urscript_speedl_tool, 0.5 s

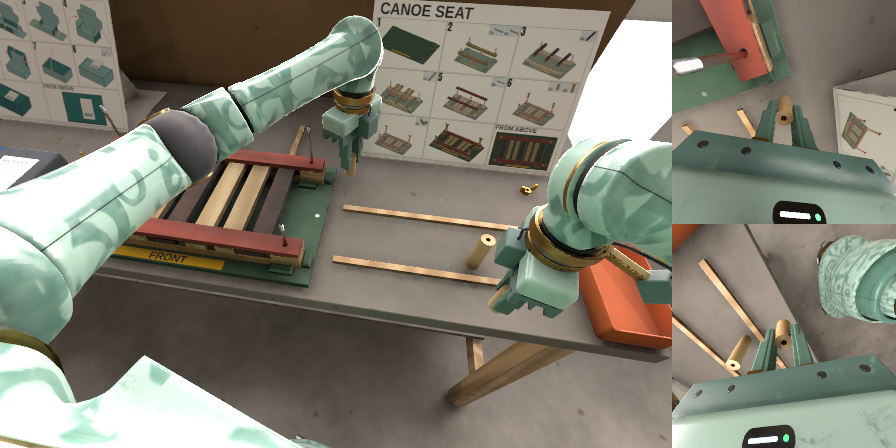R 229 394 184, -1 100 0, -43 0 -90, 20. L 29 417 488, 0 100 0, 64 0 77, 20. Base. Head 25 52. Camera 1294, 0 79 61, 100 0 0

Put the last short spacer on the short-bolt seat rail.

speedl(in_tool([0.000, 0.000, 0.000, 0.00, 0.00, 0.00]), a=5) # right
rq_move(255) # right
speedl(in_tool([0.045, -0.259, -0.063, 0.00, 0.00, 0.00]), a=5) # left
rq_move(255) # left
set_base([0.000, 0.000, 0.000])
set_head([0.00, 0.00])
